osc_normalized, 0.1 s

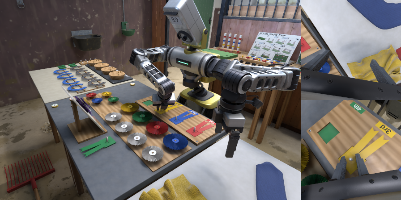R 307 46 34, -29 -48 -83, -86 51 0, 26. L 410 480 141, 0 0 -100, 64 77 0, 110. Base. Camera 893 721 537, -54 -71 -45, -80 60 0

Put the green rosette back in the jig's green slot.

[0.000, 0.001, 0.023, 0.000, 0.000, 0.000, 0.52, 0.011, -0.019, -0.001, -0.006, -0.012, 0.000, -1.00, 0.000, 0.000, 0.000]
